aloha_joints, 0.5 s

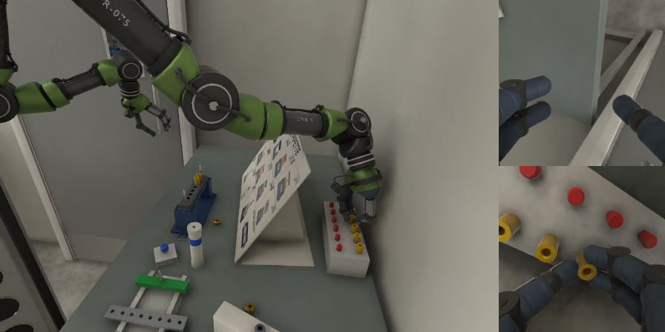R joints 17 35 46 -38 -75 -88, 637 -456 80, 6 3 -100, 16 99 4, 5, tips 0 -11 145, 12 10 147, -12 12 147. L joints -7 -22 129 -18 -108 -40, 386 198 166, 50 -19 -85, -56 67 -48, 50, tips 0 34 146, 12 -33 147, -12 -33 147. Torso joints 792. Base. Camera 74 -750 533, 53 70 -47, 80 -60 2
[-0.120, -0.379, 2.259, -0.309, -1.880, -0.699, 0.40, 0.000, 0.034, 0.146, 0.012, -0.033, 0.147, -0.012, -0.033, 0.147, 0.301, 0.614, 0.795, -0.671, -1.314, -1.540, 0.04, 0.000, -0.011, 0.145, 0.012, 0.010, 0.147, -0.012, 0.012, 0.147, 0.792, 0.000, 0.000, 0.000]

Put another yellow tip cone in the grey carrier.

[-0.120, -0.379, 2.259, -0.309, -1.880, -0.699, 0.40, 0.000, 0.035, 0.146, 0.012, -0.033, 0.147, -0.012, -0.033, 0.147, 0.294, 0.566, 1.077, -0.648, -1.503, -1.680, 0.00, 0.000, -0.007, 0.144, 0.012, 0.006, 0.145, -0.012, 0.008, 0.145, 0.792, 0.000, 0.000, 0.001]
